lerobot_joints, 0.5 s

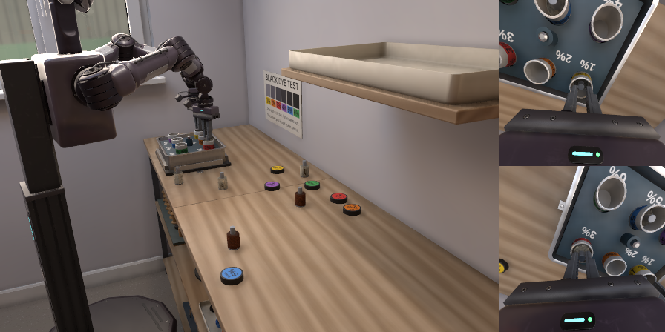R joints 106 -14 -122 55 -68 32 145, 547 80 125, 0 0 -100, -28 96 0, 12. L joints 109 30 -127 73 -68 23 133, 592 251 121, 0 0 -100, -2 100 0, 15. Torso joints 731. Base. Camera -225 -1463 587, 50 80 -33, 84 -55 -6
{"right_j1.pos": 105.5, "right_j2.pos": -13.9, "right_j3.pos": -121.6, "right_j4.pos": 55.3, "right_j5.pos": -68.3, "right_j6.pos": 32.0, "right_j7.pos": 145.1, "right_grip.pos": 11, "left_j1.pos": 109.1, "left_j2.pos": 29.9, "left_j3.pos": -126.9, "left_j4.pos": 72.7, "left_j5.pos": -68.3, "left_j6.pos": 23.5, "left_j7.pos": 133.1, "left_grip.pos": 14, "t1.pos": 731.2, "forward.pos": 0.0, "left.pos": 0.0, "turn_left.pos": 0.0}

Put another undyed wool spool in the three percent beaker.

{"right_j1.pos": 102.3, "right_j2.pos": -14.1, "right_j3.pos": -122.3, "right_j4.pos": 54.5, "right_j5.pos": -66.7, "right_j6.pos": 29.6, "right_j7.pos": 145.4, "right_grip.pos": 0, "left_j1.pos": 109.1, "left_j2.pos": 29.8, "left_j3.pos": -126.9, "left_j4.pos": 72.7, "left_j5.pos": -68.3, "left_j6.pos": 23.5, "left_j7.pos": 133.1, "left_grip.pos": 14, "t1.pos": 731.2, "forward.pos": 0.0, "left.pos": -0.1, "turn_left.pos": 0.0}
